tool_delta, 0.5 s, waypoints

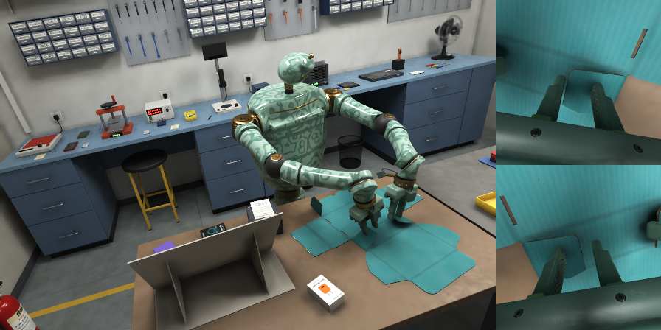R 328 745 832, 21 97 11, 86 -23 45, 35. L 439 748 890, -19 98 -10, 86 22 46, 34. Base. Camera 785, -6 47 88, 99 14 0

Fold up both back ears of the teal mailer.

R496455470537500500466 L495544468463500500466
